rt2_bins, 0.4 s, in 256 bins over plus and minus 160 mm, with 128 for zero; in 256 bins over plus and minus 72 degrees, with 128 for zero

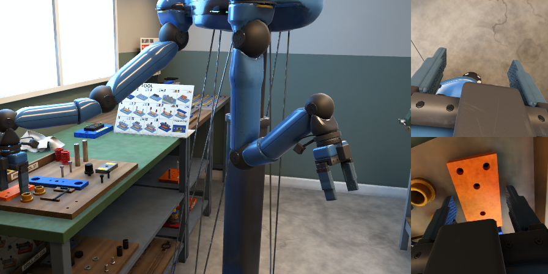R 686 -224 886, 0 0 -100, 55 -84 0, 76. L 50 554 998, -4 39 -92, 100 9 0, 94. Base. Camera 909 1110 1376, -58 -78 -24, -80 59 2

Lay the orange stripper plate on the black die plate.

0 128 128 126 128 128 128 158 128 128 128 128 128 128 0 128 128 128
